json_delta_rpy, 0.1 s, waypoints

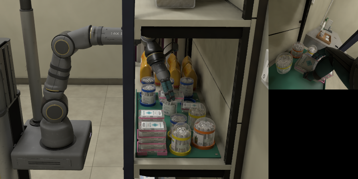R 504 -145 133, 34 0 -94, -1 -100 0, 49, tips 12 8 104, 18 69 106, 4 71 105. Base. Camera 399 -1247 631, -2 92 -40, 100 2 0

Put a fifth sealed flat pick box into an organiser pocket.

{"arm": {"position": {"x": -66.0, "y": -62.1, "z": -11.5}, "rotation": {"roll": 0.1, "pitch": 0.3, "yaw": 1.4}, "grip": 0.43, "thumb": {"thumb_x": 0.7, "thumb_y": 14.0, "thumb_z": -1.8}, "index": {"index_x": -0.3, "index_y": -9.9, "index_z": -0.7}, "middle": {"middle_x": 0.0, "middle_y": -4.8, "middle_z": -0.7}}, "base": {"forward": 0.3, "left": 0.4, "turn_left": 0.0}}
